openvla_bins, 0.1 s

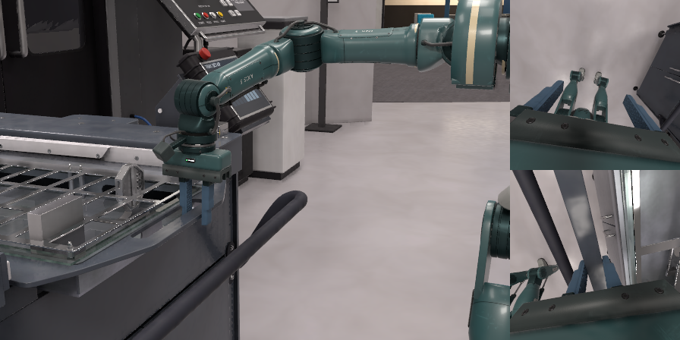R -103 81 1156, -3 96 26, -93 -12 36, 27. L 484 -80 863, 1 97 25, -93 -9 36, 110. Camera 411, 0 -97 -25

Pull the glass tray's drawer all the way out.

145 130 122 128 128 128 1 128 128 128 128 128 128 255
